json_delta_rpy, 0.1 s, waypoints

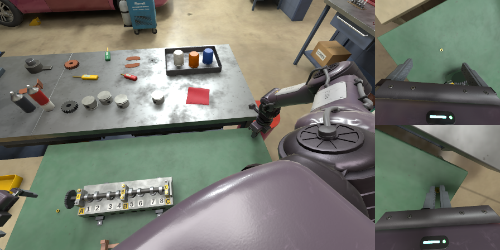R 303 -628 15, 0 1 -100, -3 -100 -1, 9. L 505 338 186, 17 0 -98, 49 -87 9, 110. Base. Head -36 54. Camera 114 -45 792, 47 -34 -81, -59 -81 0

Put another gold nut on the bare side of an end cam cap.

{"right": {"position": {"x": 0.3, "y": 8.2, "z": 13.6}, "rotation": {"roll": -0.6, "pitch": 0.2, "yaw": 0.4}, "grip": 0.00}, "left": {"position": {"x": -0.1, "y": 0.3, "z": 0.0}, "rotation": {"roll": -0.1, "pitch": 0.2, "yaw": 0.0}}, "base": {"forward": 0.0, "left": 0.1, "turn_left": 0.0}, "head": {"pan": 0.3, "tilt": 0.1}}
